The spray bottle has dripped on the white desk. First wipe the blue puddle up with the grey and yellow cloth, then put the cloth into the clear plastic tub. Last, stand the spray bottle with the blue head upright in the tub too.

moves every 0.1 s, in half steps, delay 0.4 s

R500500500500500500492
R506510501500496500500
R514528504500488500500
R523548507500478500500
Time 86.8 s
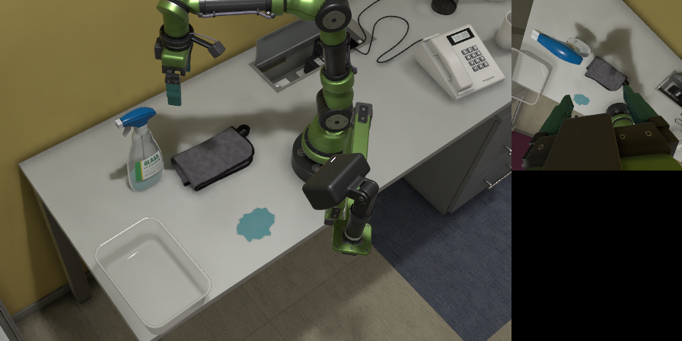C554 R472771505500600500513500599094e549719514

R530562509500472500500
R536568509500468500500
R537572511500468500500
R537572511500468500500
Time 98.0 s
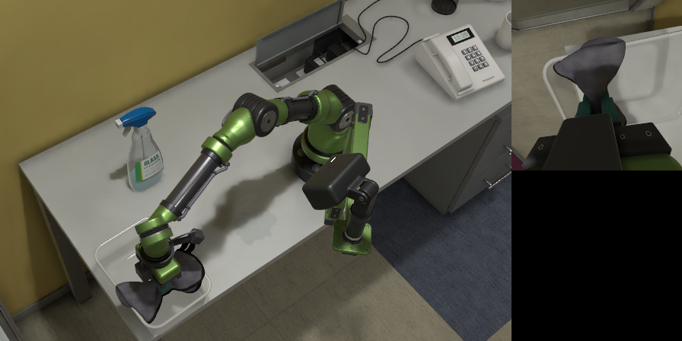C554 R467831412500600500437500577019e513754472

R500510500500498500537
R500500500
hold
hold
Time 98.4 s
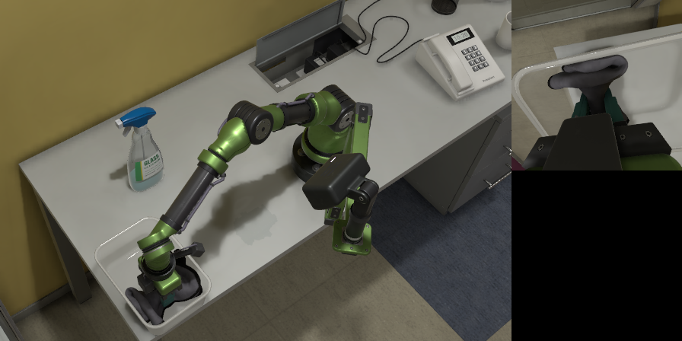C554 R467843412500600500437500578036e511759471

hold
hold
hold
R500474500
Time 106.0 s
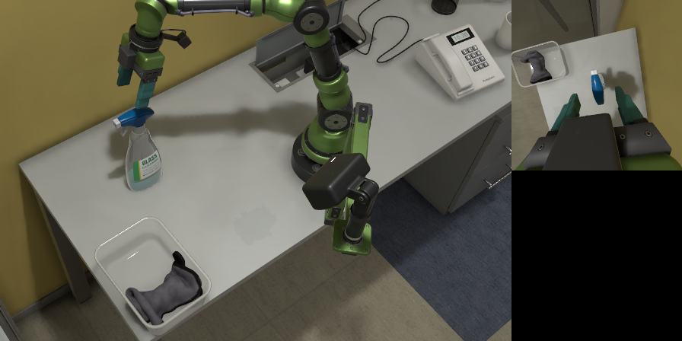C554 R447768494475595482440500580066e538722515

R500576500
R497572497
R495564497500500500460
R493554495500500500460
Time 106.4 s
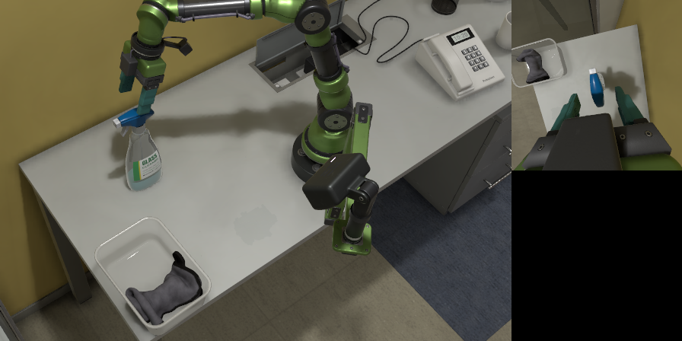C554 R447776495475595482441500580066e539721515

R495544494500500500460
R496526495500500500460
R499510498500500500460
R500500500500500500468
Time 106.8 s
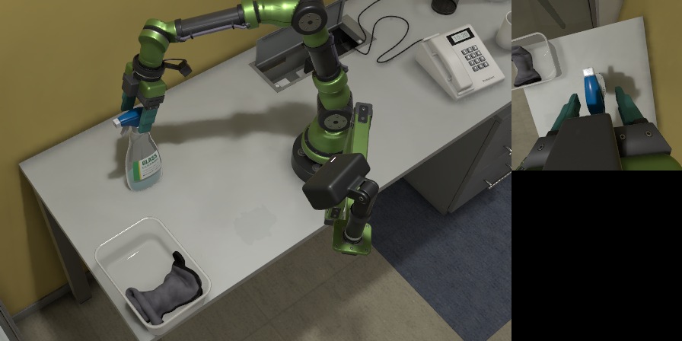C554 R447791495475595482441500581065e537722515

hold
hold
hold
hold
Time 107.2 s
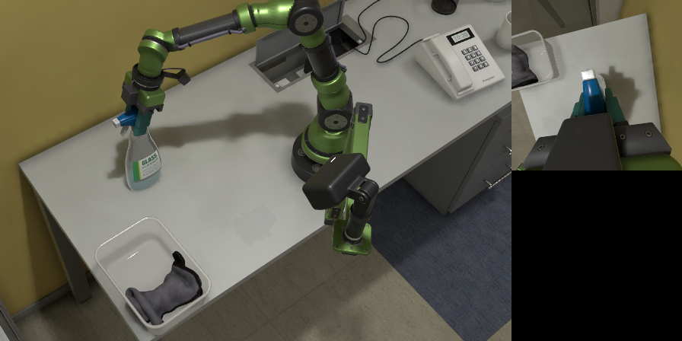C554 R446795494475595482441500581031e535723515

R500482500
R500460500
R498434501
R498420501
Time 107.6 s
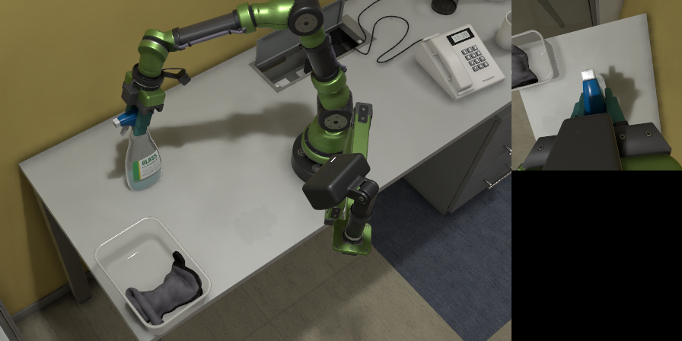C554 R446795494475595482441500581031e535723515

R500416500
R500420500
R500436500
R500456500
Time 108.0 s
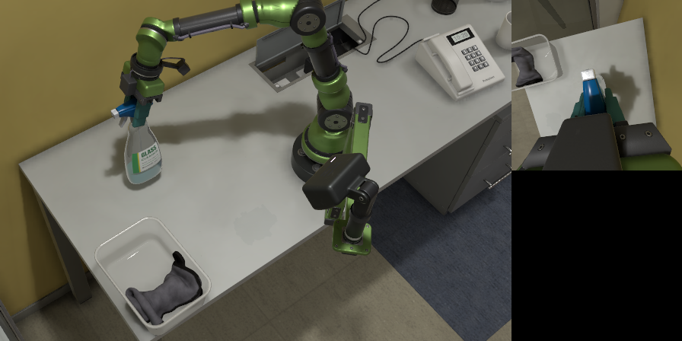C554 R446785494475595482441500581031e537722515

R500478500
R499492498
hold
hold
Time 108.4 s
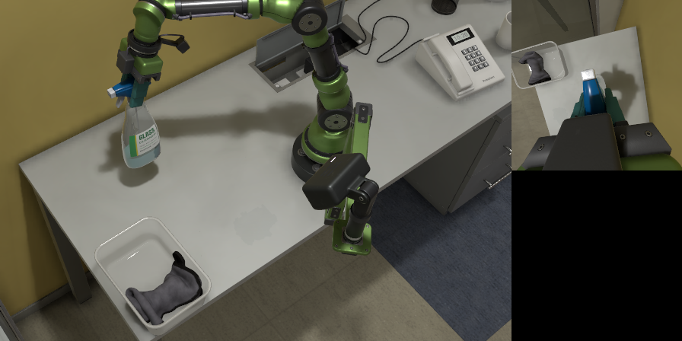C554 R446770494475595482441500581031e537722515

R501498473
R502498442500498500500
R505498414500496500500
R505498401500496500500
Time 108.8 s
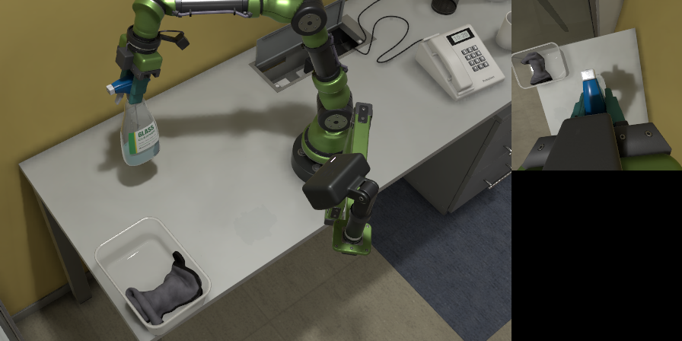C554 R446768494475595482441500581031e537722514

R504496391
R505498388498496501500
R506498390
R504498391498496501500
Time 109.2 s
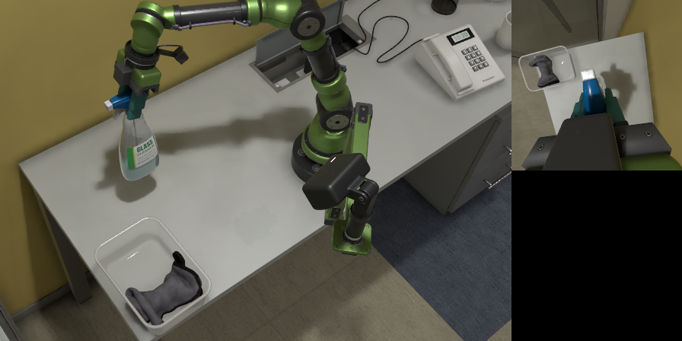C554 R447768480476595482440500580031e536723512

R504498391500496500500
R504504394499496498500
R504526409
R502552429498498501500
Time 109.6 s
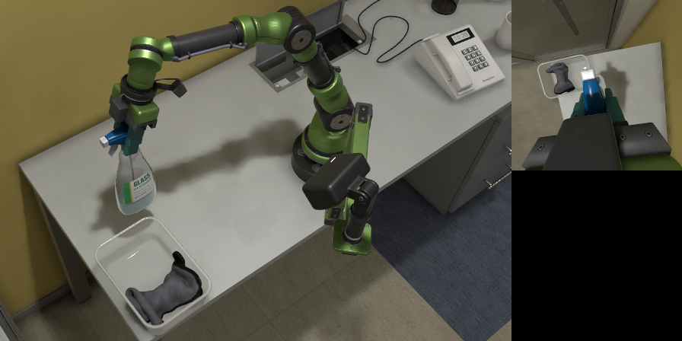C554 R448768456475595481438500578031e530726505

R500576459
R502588483
R502578499
R501560502
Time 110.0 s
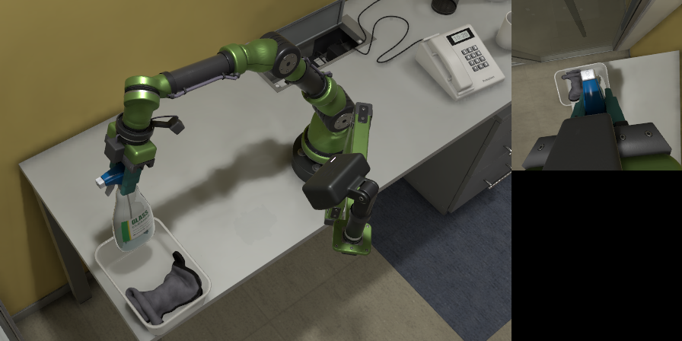C554 R448772435477595480436500577031e523733493

R501544502
R501532502
R500516503
hold
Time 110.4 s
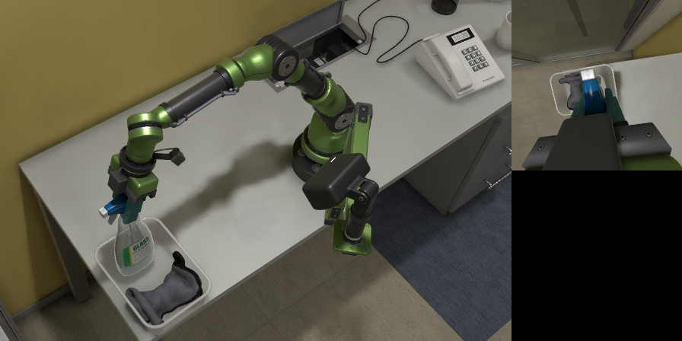C554 R448789431476595480436500577031e522733492

hold
R500502500
R500502500502500499535
hold
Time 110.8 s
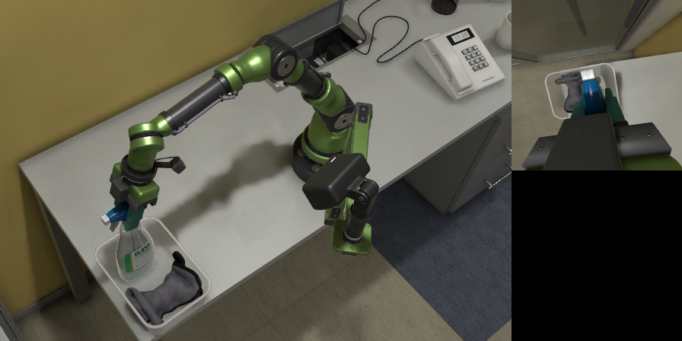C554 R448795431476595480436500577031e521734493

R501502502500500500500
hold
hold
hold
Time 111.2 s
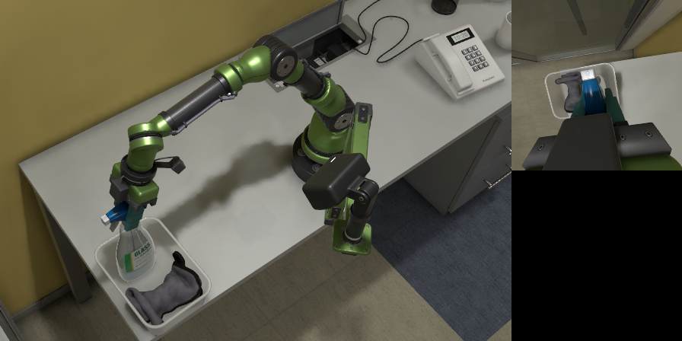C554 R448795431476595480436500577031e521734492

hold
hold
hold
hold
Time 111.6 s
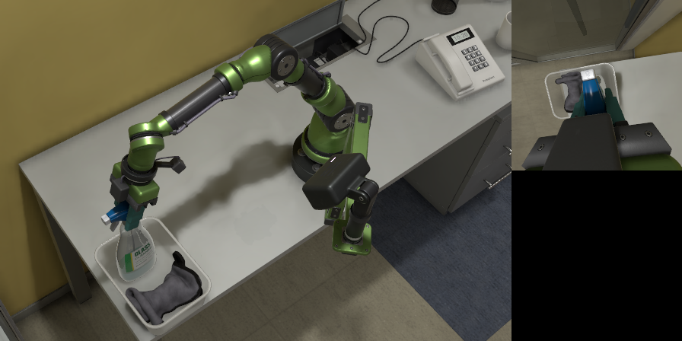C554 R448795431476595480436500577031e521733493

R500496500
R505476503
R513452510
R519428518
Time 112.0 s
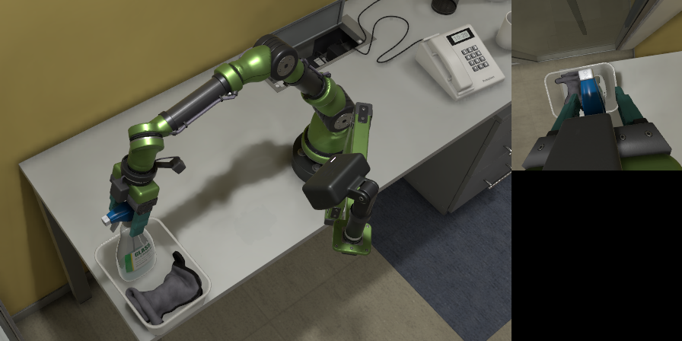C554 R448795431476595480436500577066e521734493

R526416523500500500528
R536418532
R544428539
R543446534
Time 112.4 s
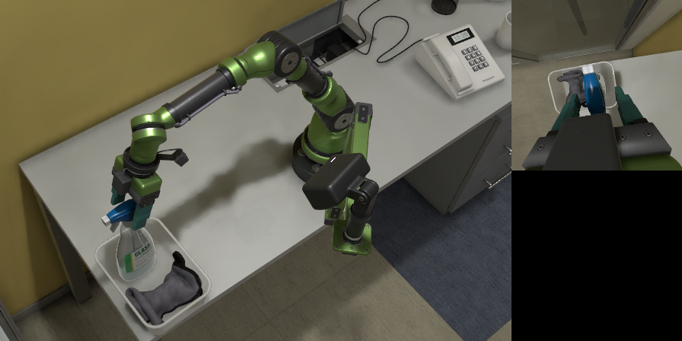C554 R450788433476595480436500577066e523732494

R534464526
R518482516
hold
hold
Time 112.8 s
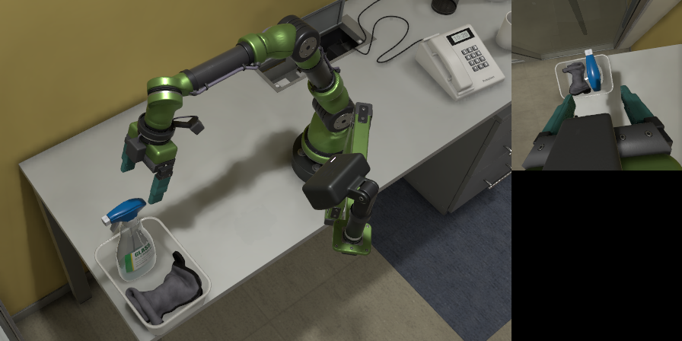C554 R459771440476595480436500577092e532726499

hold
hold
hold
hold
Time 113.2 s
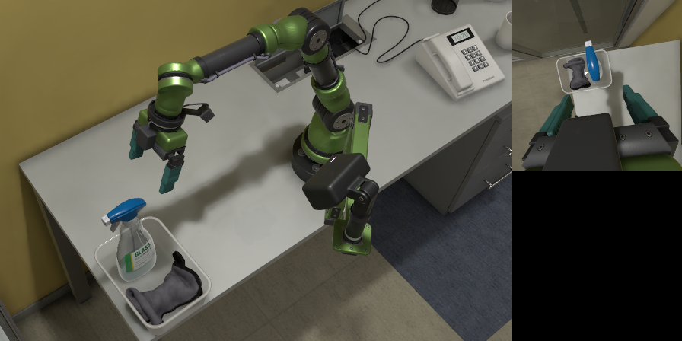C554 R462768443476595480436500577094e537723502

hold
hold
hold
hold
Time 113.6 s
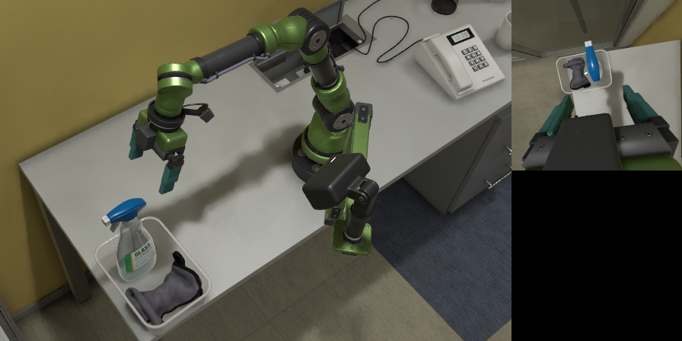C554 R462768443476595480436500577094e536724501

hold
hold
hold
hold
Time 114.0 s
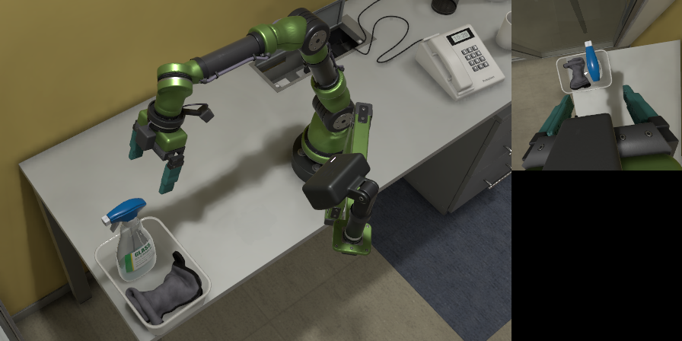C554 R462768443476595480436500577094e536724501

hold
hold
hold
hold
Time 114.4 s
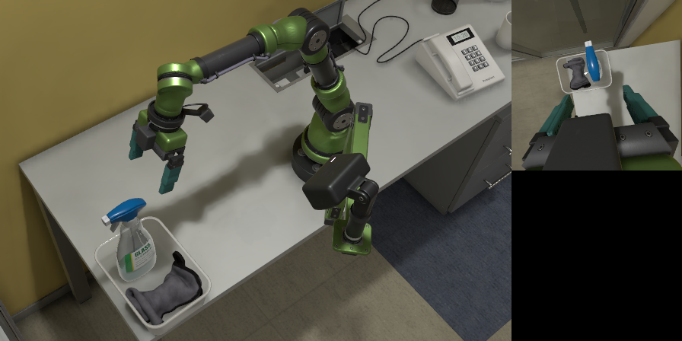C554 R462768443476595480436500577094e536724501

done
